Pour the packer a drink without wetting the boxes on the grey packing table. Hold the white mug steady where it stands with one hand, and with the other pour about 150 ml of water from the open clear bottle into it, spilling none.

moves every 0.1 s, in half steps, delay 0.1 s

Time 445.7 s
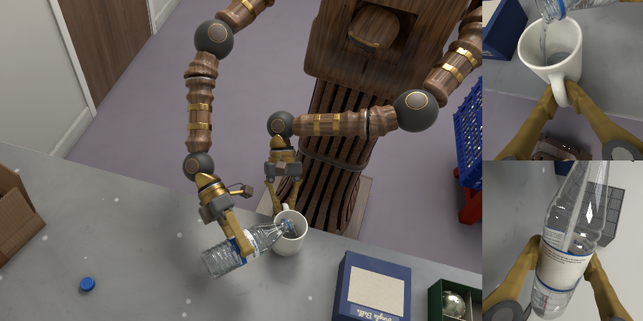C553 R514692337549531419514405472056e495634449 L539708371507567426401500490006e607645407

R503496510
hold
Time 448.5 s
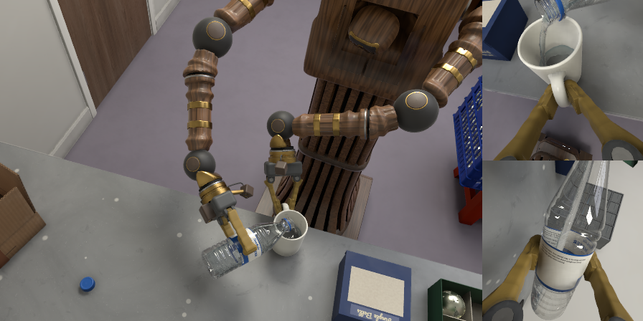C553 R515691337549531418520405476056e494633450 L539708371507567426401500490006e607645407

hold
hold
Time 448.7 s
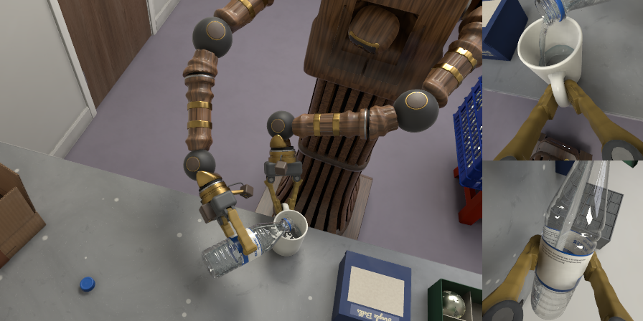C553 R515690337549531418520405476056e494633450 L539708371507567426401500490006e607645407

hold
R502502511502502496500
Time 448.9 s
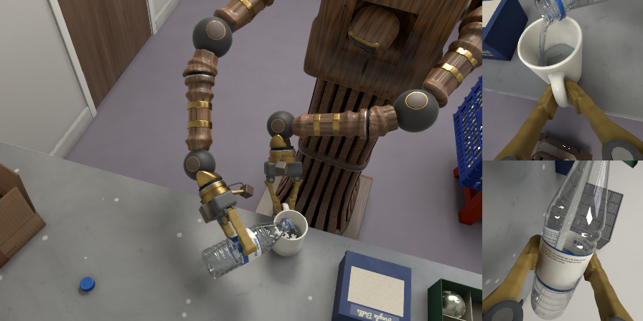C553 R515690336549531418520405476056e494633450 L539708371507567426401500490006e607645407

R500508513505504490500
R499516517511506482500
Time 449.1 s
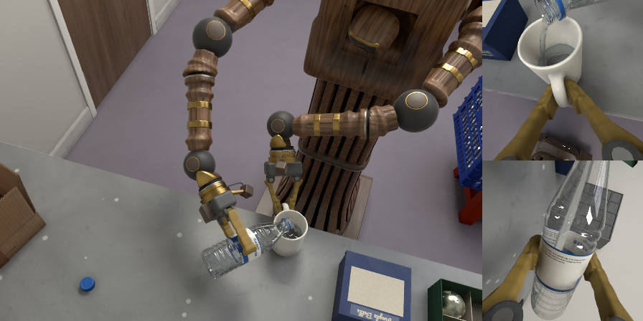C553 R514691337549531418519405476056e494633450 L539708371507567426401500490006e607645407

R497520518516510476500
R497522521518512472500
